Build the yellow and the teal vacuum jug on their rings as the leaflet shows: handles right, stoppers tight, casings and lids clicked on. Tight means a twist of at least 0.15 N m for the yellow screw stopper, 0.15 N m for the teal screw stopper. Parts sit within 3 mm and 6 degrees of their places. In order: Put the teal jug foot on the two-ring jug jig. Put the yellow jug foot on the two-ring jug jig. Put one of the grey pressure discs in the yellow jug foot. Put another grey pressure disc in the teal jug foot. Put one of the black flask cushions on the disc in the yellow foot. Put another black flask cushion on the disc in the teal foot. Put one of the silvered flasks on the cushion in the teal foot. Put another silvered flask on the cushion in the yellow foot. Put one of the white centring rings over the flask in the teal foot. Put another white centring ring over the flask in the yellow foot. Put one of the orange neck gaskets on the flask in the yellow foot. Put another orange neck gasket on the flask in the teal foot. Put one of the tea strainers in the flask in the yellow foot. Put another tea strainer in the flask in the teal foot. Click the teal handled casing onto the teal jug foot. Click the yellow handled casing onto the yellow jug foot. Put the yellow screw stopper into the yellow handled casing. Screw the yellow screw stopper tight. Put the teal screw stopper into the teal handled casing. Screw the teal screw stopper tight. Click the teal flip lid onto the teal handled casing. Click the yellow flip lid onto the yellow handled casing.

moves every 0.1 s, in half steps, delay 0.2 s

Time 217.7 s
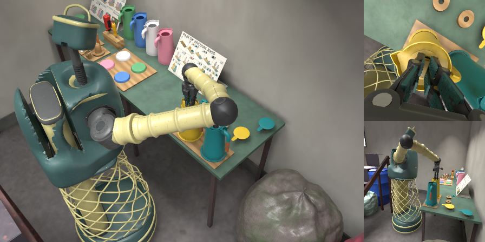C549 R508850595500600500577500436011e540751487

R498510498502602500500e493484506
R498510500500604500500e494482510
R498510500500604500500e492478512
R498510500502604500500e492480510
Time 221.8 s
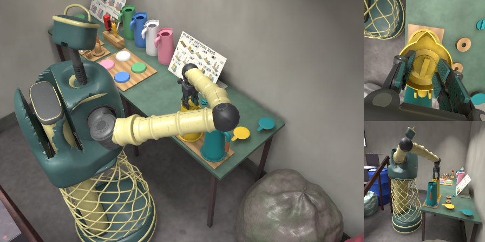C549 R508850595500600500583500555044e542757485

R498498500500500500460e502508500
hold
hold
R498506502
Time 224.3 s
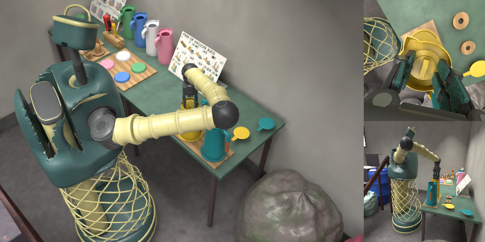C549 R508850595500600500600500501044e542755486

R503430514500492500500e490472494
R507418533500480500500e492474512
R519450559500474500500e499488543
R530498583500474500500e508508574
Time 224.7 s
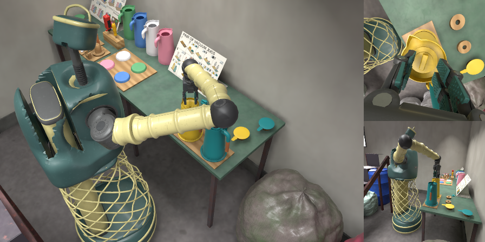C549 R509841596500600500600500504044e540751485

R535532593498476500500e513524589
R535544593500478500500e511530590
R533546593502480500500e509538588
R532546591502480498500e505538587
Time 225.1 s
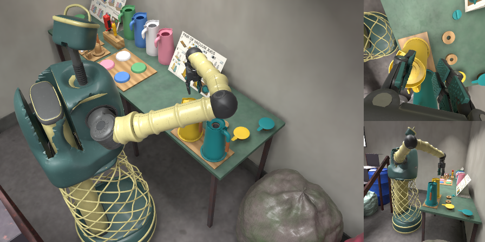C549 R514837612500600499597500523044e541752499

R533550593502478498500e501538588
R532552591502480498500e498540584
R529556586502480498500e497548580
R528564582502478500500
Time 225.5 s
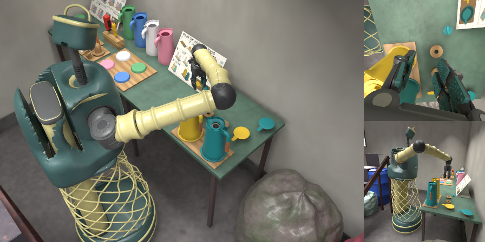C549 R522847633499600499592501538044e542760519

R526576574502476500500
R524586564503476497500e493562563
R519592551503476497500e495566550
R517598539502476498500e493568544
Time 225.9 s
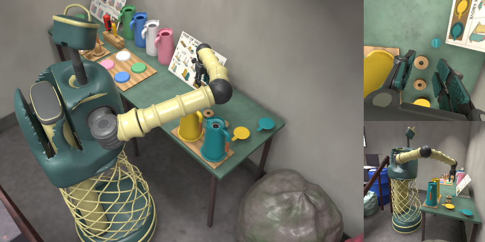C549 R528861651499600499585502553044e541771537

R512602528502478498500e494566536
R506604519502480498500e494562528
R502592510502482498500e494554522
R500572502502486498500e497544513
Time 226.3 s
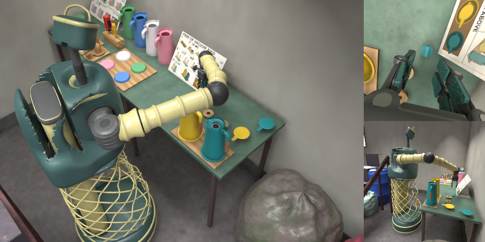C549 R531882660499600499574501567044e539786547

R500542500502492500500
R500514498
hold
hold
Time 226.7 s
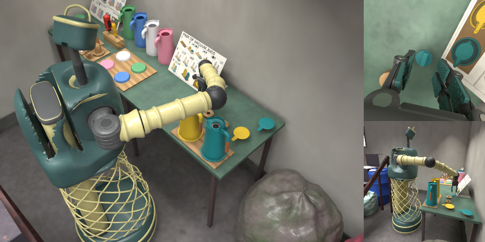C549 R532897662500600500567501575044e538795550

R500500500500500500488
hold
R502500500
hold
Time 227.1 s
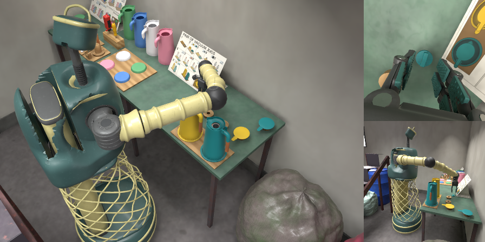C549 R532898661500600500567500575043e538795550

hold
R500512500
R498530500
R500540500
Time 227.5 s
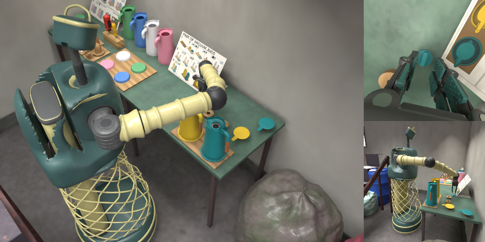C549 R532898661500600500567500575032e538795550

R502542500500500498500e497528505
R502536500
R498530500
R500516500
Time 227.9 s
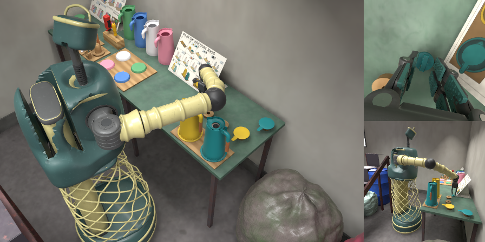C549 R532906661500600500567500575032e538800552

R500506500
hold
hold
R498500500500500500468
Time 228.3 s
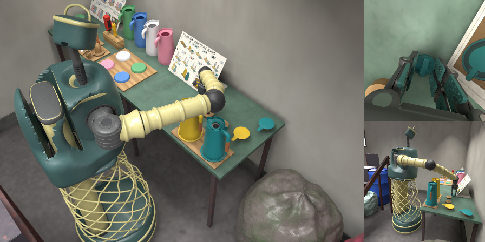C549 R532910661500600500567500575032e537802552

hold
hold
R500500500
R500492500500498500500
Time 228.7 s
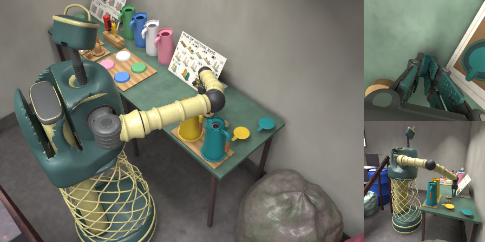C549 R532910661500600500567500575011e537802552

R500468498500492500500
R500440492500482500500e512466481
R501420477500470500500
R505414458500462502500e521450446
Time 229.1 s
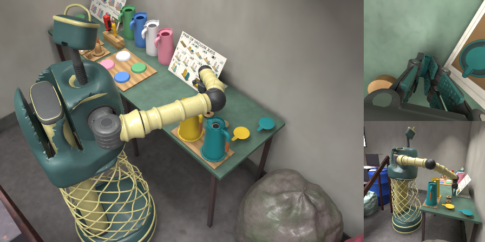C549 R532905661500600500563500578011e537800552

R507418439498458502500e523450429
R506430425498458500500e523454419
R506436417498460500500e522456411
R508442412498462502500e518460412
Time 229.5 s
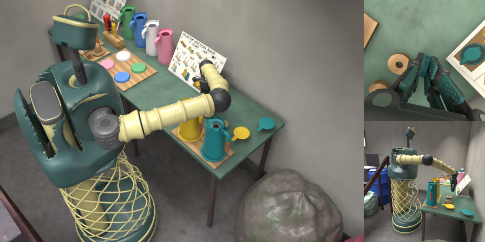C549 R533888650501600500538499593011e542789540

R509442412498462502500e514464407
R509444412498460500500e510464406
R509444410498460500500e505466411
R507442410496460501500e502468405
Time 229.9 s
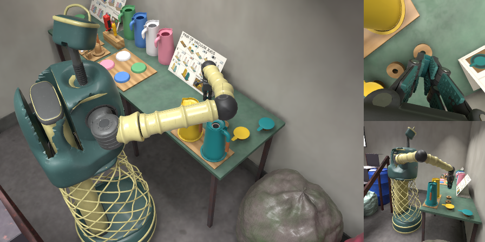C549 R535874631501600501509499600011e546780520

R507442410497462503500e498474408
R509442412498462502500e494474407
R509442412498460500500e491476402
R506442413498460500500e487482405
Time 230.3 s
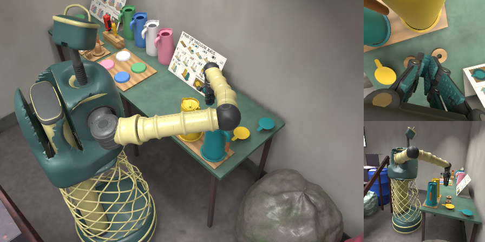C549 R537862611500600500479500598011e547772499

R506442413498462500500e483482403
R508444412498462500500e479484404
R509444412498460500500e476488407
R509442412498460502500e472488408
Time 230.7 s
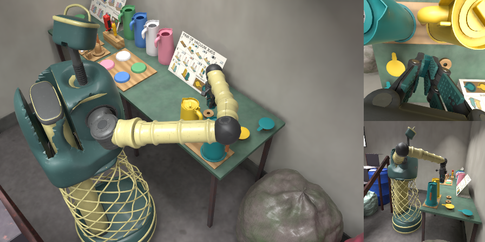C549 R539849592501600501451500587011e544768477

R508442412498462502500e468492409
R508450412498462500500e467500413
R508476412498460500500e467512415
R510504422498464500500e472520426
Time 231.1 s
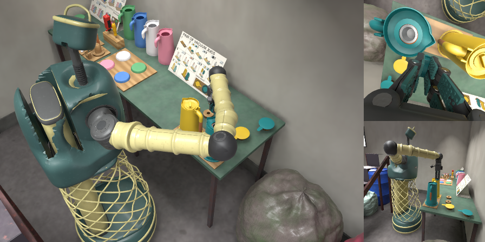C549 R541836573500600501427499569011e537765456

R506532454498480500500e485522460
R502542479498492500500e497522484
R499528496
hold
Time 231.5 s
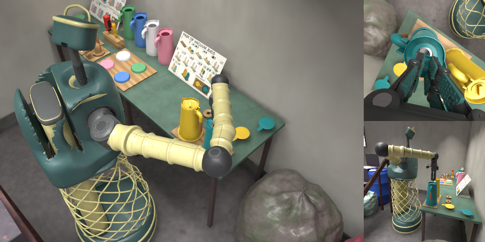C549 R542839559500600501414499552011e532769441

hold
hold
hold
R499510504500484500500
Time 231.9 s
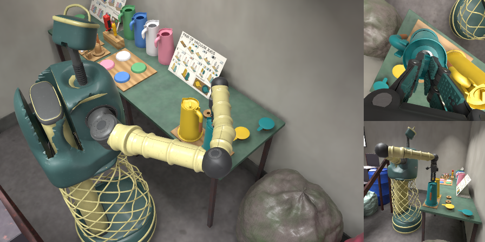C549 R542841559500600500414500551011e532771440

R497522503500468500500
R497526503500466498500
R498526500500470498500
R498526500500480500500
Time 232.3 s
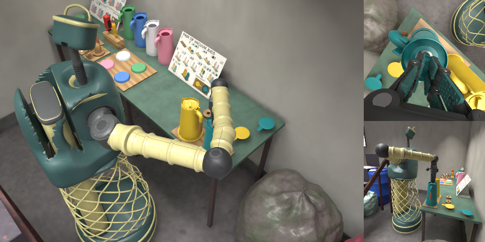C549 R542844559500600500407500538011e532772440

R498522500500496500500
R500512500500524500500e502512500
R500508500500554500500
R500506502500578500500
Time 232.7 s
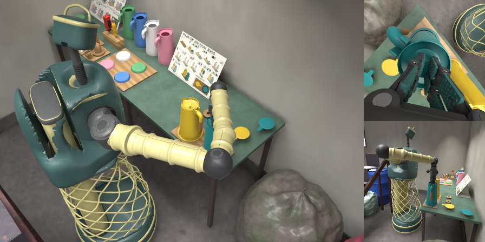C549 R542849559500600500404500530011e533773441

R500506502500594500500e501498504
R500506500500602500500
R500506500500604500500e500498500
R500506500500602502500
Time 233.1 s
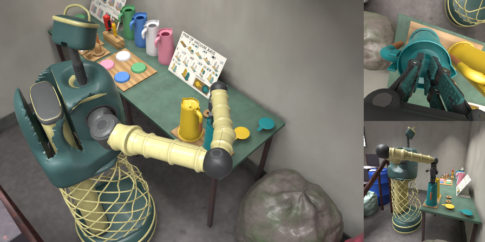C549 R542849559500600500439500579011e533773441

R502506500500604502500e500500498
R500506500500602502500
R500506498500602502500e498496500
R500506498500604502500
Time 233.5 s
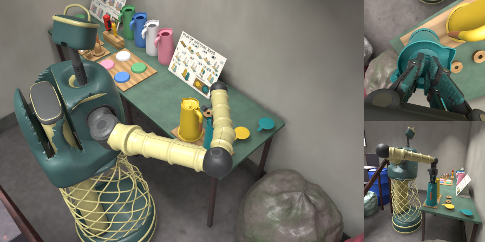C549 R542849559500600500512500599011e533772441

R500506498500606502500e500502498
R500506498500604502500
R500506498502602502500e497496497
R500506498502604502500e498500498
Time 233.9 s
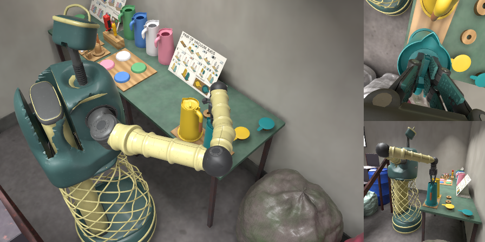C549 R542849559501600499579500562011e532770441

R498508498502604502500
R498508498502604502500e498496498
R498506498502602502500e499504496
R498508498502602500500
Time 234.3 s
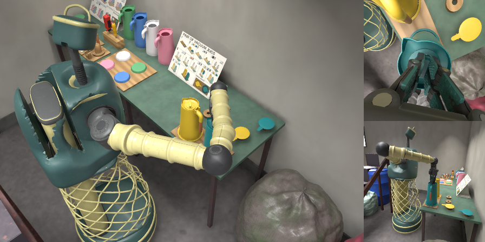C549 R542849559500600499599500488011e532769442

R498508500502604500500e498496500
R498508502502604500500
R498508502502604500500e500500500
R498506500502604500500e500500498
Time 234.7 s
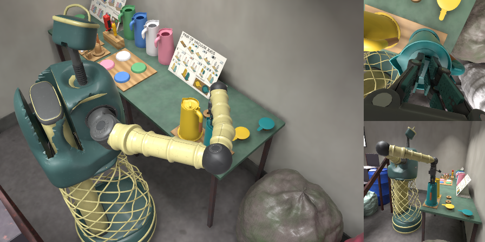C549 R541849559500600499563499422011e532767442

R498506500502604500500
R498506502502604500500e498494502
R498506502500604500500
R500506502500604500500e500498502
